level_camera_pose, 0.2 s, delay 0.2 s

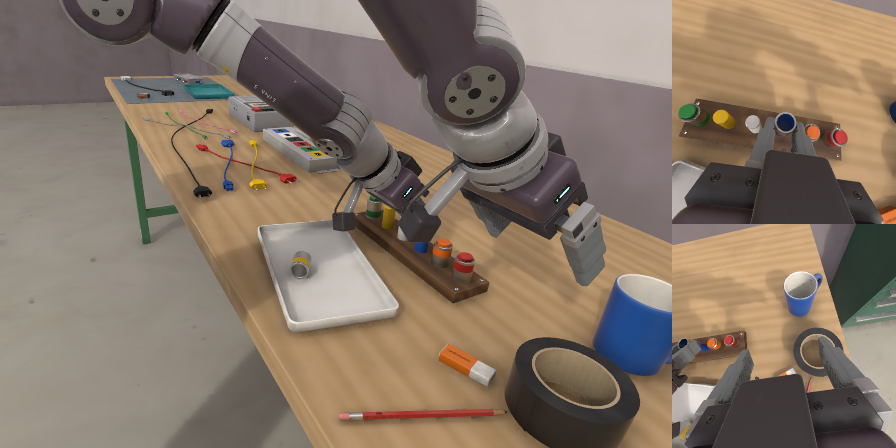R 216 198 384, 57 75 32, 50 -1 -86, 94. L 152 293 622, 61 71 35, 50 -1 -86, 27. Camera 369, 3 45 89, 100 -7 0
R554550346557575532550499414094 L538573406561571535550499414027

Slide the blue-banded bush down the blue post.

L538581406562570535550500413017
